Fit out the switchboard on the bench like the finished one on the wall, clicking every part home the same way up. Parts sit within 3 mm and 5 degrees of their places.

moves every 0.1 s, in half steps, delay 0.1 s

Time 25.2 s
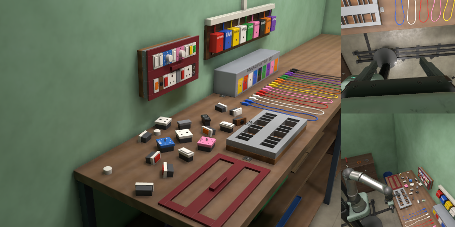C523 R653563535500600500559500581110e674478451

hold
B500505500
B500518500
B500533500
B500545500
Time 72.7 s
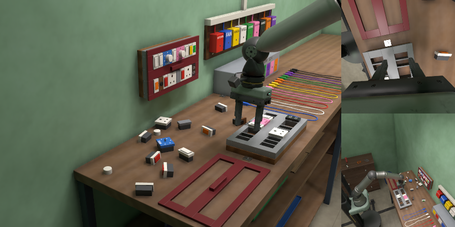C523 R554617498496600494427501568055e628514462

R395512471506510496500
R397512471506508496500
R399512471506508498500
R403510473504506498500
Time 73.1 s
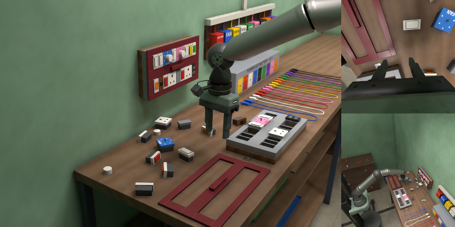C523 R531619491500600498432501573055e610525459

R409508475502504498500
R425506480
R444504484502502500500
R470500493
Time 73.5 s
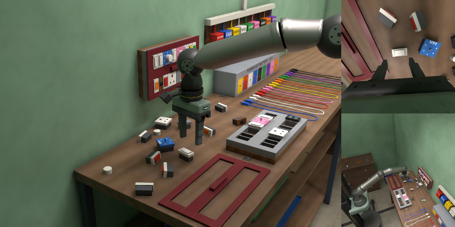C523 R513621486501600500434501575055e596539455

hold
hold
hold
R500520500500498502503
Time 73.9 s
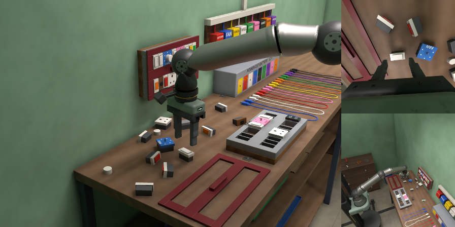C523 R510621485501600500435500576055e593543454

R500538500
R500540498500498500500
R502532498500496500500
R500522500
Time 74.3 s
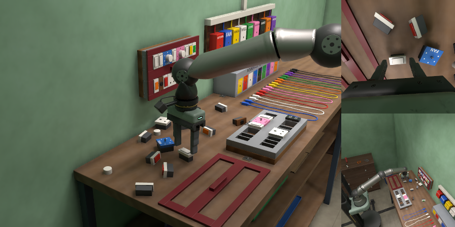C523 R510628485500600500433500574058e592545455

R500514500
hold
R500502500
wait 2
R500500500500500500460
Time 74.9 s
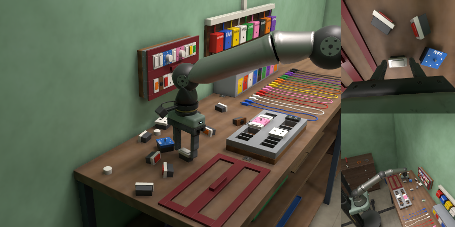C523 R510631485500600500433500574058e592546455

R500500500500500500460
R500500500500500500460
R500500500500500500490
R502496500500500500490
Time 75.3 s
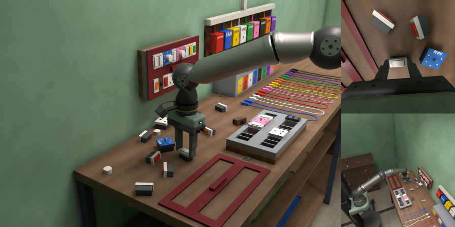C523 R510631485500600500433500574045e592546455

R504480500500500500490
R512462502500498500500
R538454511500494500500
R565454522500492500500
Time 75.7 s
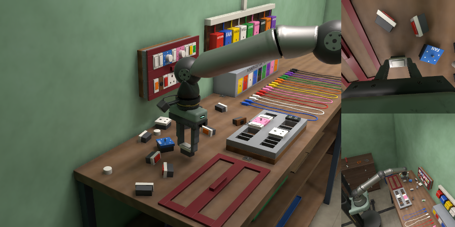C523 R512625485500600500432500573045e593543455

R585460528498490500500
R595470531498488500500
R599478531500486500500
R599484531500486500500
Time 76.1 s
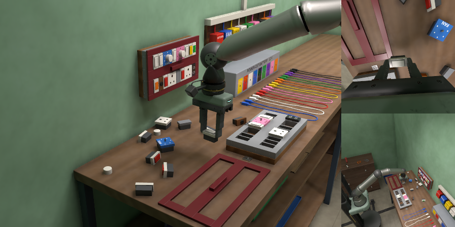C523 R532617492499600500426499567045e607527458

R593492531500488498500
R581500526500490498500
R558514518500492500500
R534522511500494500500
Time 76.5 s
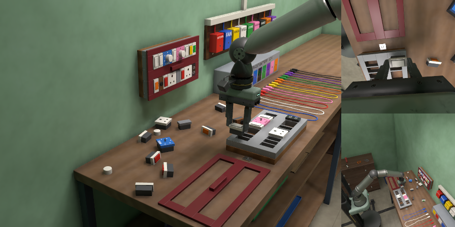C523 R551616498499600500420499560045e621517460

R516516506
hold
hold
hold
R500506500502500498500
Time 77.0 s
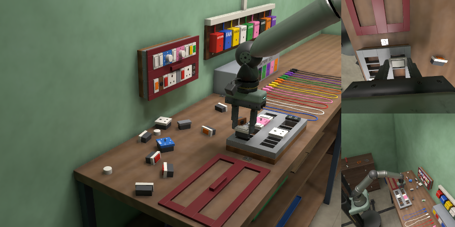C523 R554619499500600500419500558045e624516461

R502512500504502496500
R500518500504502496500
R500520500
R502514500
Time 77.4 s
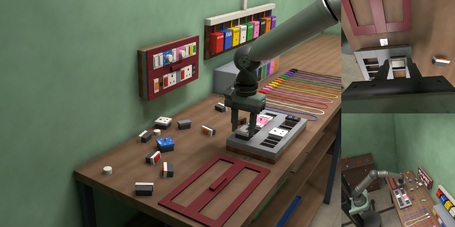C523 R555622499502600503419500559045e622517460

hold
hold
R500516500
R500526500
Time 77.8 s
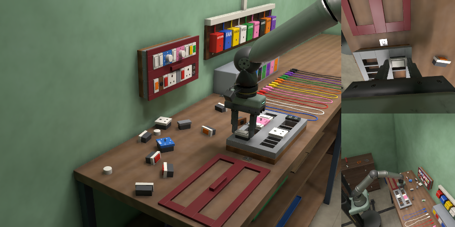C523 R555623499502600503419500559045e622517461

R500530500
R500532500
R500534500
hold
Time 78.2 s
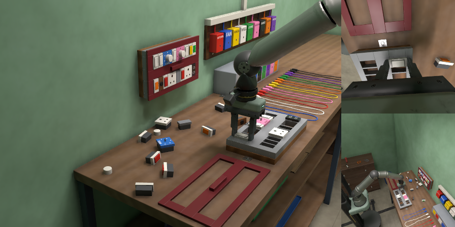C523 R555625499502600503419500559045e621518461

R500514500
R500498500
R500494500
hold
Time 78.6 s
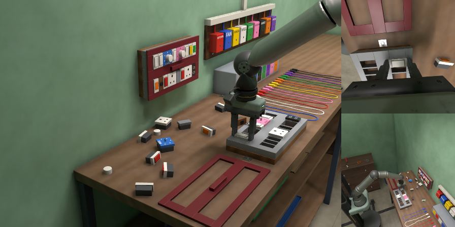C523 R555625499502600503419500559045e621518461

hold
R500496500500500500510
R500498500
R500498498
R500494500
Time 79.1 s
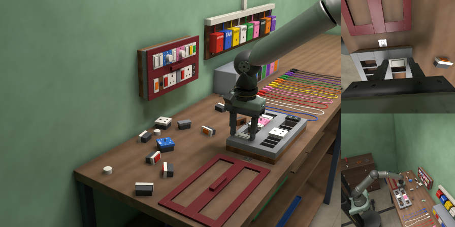C523 R554625499501600503419499559055e621518461

R496474504502494500500
R488458512506486502500
R465464531516466504500
R443480550526446505500
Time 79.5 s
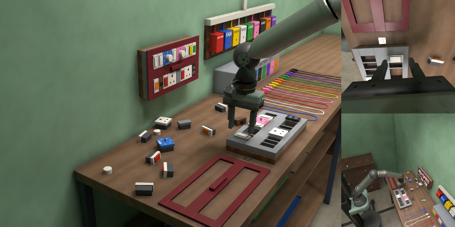C523 R552618501500600507415496552055e622516460

R426496564532436503500
R418502570534434501500
R414510576536436497500
R412512580538440493500
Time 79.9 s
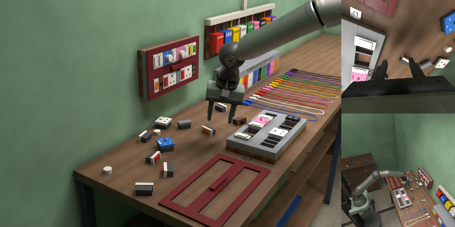C523 R536617516490596528401489504055e616522462

R412512578534448493500
R416512574528458493500
R430508562520474495500
R447504547512486498500
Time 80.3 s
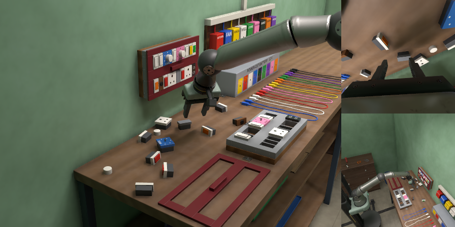C523 R517620532483588544406499467055e605538466

R471500527
hold
hold
hold
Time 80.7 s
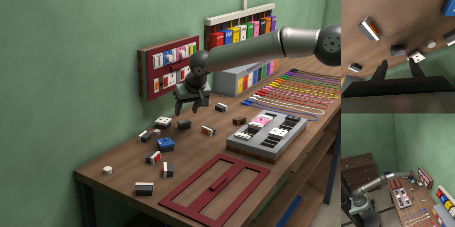C523 R512620537481587546407500463055e600548468

R498520506500500500503
R496538510
R494542510
R496530508500502500500
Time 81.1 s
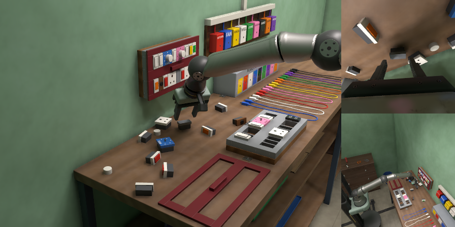C523 R511625538482587546407500463058e599551468

R498522506
R498514504
R500506502
R500502502
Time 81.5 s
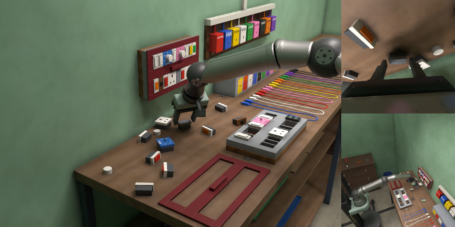C523 R511630539482587546407500464058e597555469

hold
hold
R500500500500500500460
R500500500500500500460
R500500500500500500460
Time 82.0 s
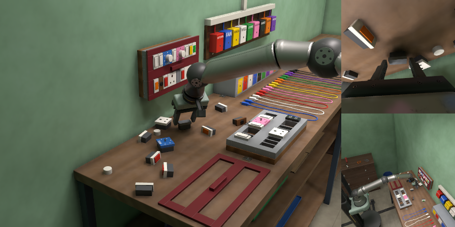C523 R511630540482587547407500464045e597556469

R500500500500500500490
R502496498500500500490
R508478494500502500490
R520458489498506500500
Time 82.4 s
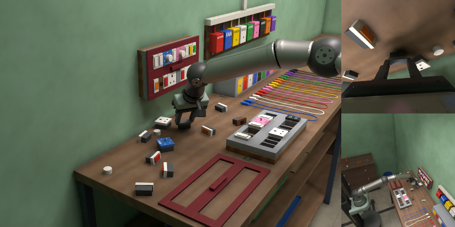C523 R511629539482587547407500464045e597555469

R553454477496518500500
R583458468494530500500
R603464463492536498500
R611474463492540498500
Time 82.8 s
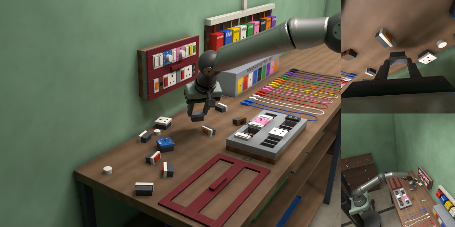C523 R525619534489588546402499480045e604539466

R615480463494544498500
R615482461496544496500
R615488463498544496500
R615490463500544498500
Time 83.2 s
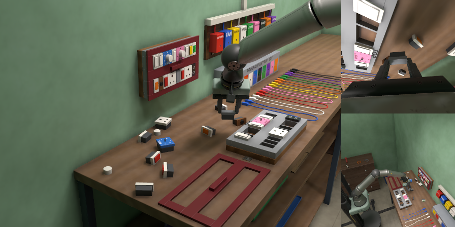C523 R550615526505589544401500512045e614521459

R617494463502544496500
R615496463502542496500
R607502465504540496500
R597508469506538496500
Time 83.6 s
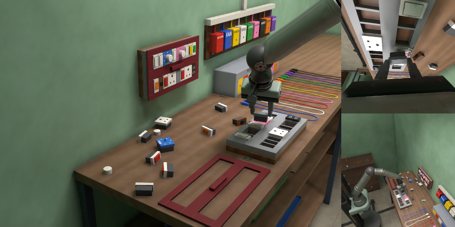C523 R576613518520589542410500543045e622510450

R573520478504528496500
R546526485502516498500
R520518493502508498500
hold
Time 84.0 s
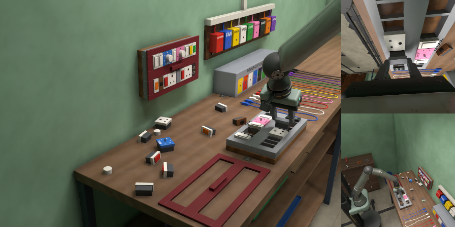C523 R590618513529587540419500559045e625507446

R500500500
hold
R500502500
R500508502
R500514502500500502500
